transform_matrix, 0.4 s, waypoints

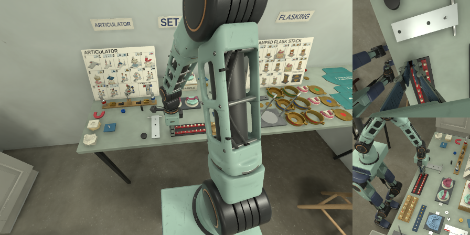R 404 104 28, 1 0 -100, 100 0 1, 10. Base. Camera -5 127 674, 61 -7 -79, -11 -99 0
matrix: 0.002 1.000 0.005 0.404 1.000 -0.002 -0.002 0.104 -0.002 0.005 -1.000 0.028; gripper: 0.010
base: 0.000 0.000 0.000

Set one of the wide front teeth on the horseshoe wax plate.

matrix: 0.002 1.000 0.006 0.404 1.000 -0.002 -0.002 0.103 -0.002 0.006 -1.000 0.033; gripper: 0.007
